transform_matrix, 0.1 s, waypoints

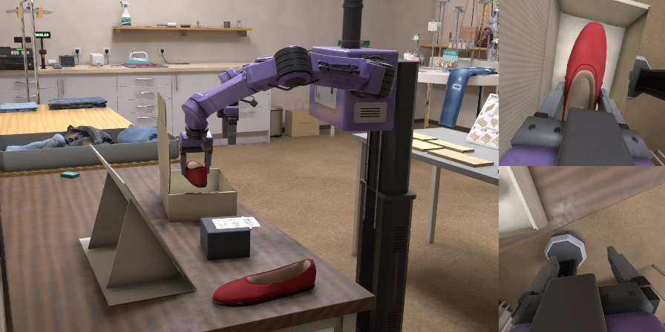R 400 -251 973, 1 -3 -100, -1 -100 3, 94. L 567 48 937, 0 -30 -95, -100 -1 1, 64. Base. Camera 810 1801 1379, -22 -95 -24, -97 23 2
right matrix: 1.000 -0.006 0.009 0.400 -0.005 -1.000 -0.031 -0.251 0.009 0.031 -0.999 0.973; gripper: 0.094
left matrix: 0.011 -1.000 -0.002 0.567 -0.952 -0.009 -0.305 0.048 0.305 0.005 -0.952 0.937; gripper: 0.064
base: 0.000 0.000 0.000

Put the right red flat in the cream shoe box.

right matrix: 1.000 -0.003 0.021 0.400 -0.003 -0.999 -0.032 -0.250 0.021 0.032 -0.999 0.973; gripper: 0.093
left matrix: 0.015 -1.000 0.008 0.582 -0.951 -0.017 -0.309 0.002 0.309 -0.003 -0.951 0.932; gripper: 0.056
